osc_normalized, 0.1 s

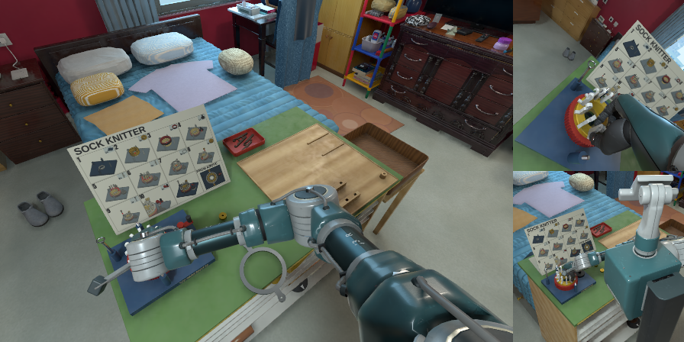R 491 131 94, 3 -2 -100, 96 28 2, 5, tips 14 32 124, 16 59 125, 6 45 66, -10 42 59, -22 40 54. Base. Head -20 47. Camera 129 -29 745, 64 -23 -73, -34 -94 0

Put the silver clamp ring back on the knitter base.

[0.000, 0.000, 0.000, 0.000, 0.000, 0.000, 0.77, 0.000, 0.000, 0.000, 0.000, 0.000, 0.000, 0.000, 0.000, 0.000, 0.000, -0.009, 0.007, 0.000, 0.000, 0.000, 0.000, 0.000, 0.000, 0.000, 0.000]
